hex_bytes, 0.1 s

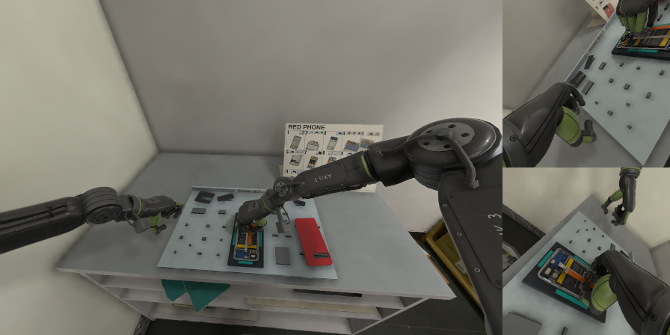R -5 519 319, 0 100 0, -100 0 7, 0, tips 17 36 105, 19 54 107, 6 44 69, -10 41 61, -21 40 55. L -269 490 330, 0 100 1, -50 1 -87, 18, tips 17 -24 106, 17 -70 107, 6 -43 74, -10 -40 66, -21 -39 59. Base. Camera 560, 0 61 79, 100 0 0

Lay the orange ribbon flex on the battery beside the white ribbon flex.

833869819800800800FFF800800800800800800800800800800800800800800800800800800800800800CE3800800800800800800800800800800800800800800800800800800
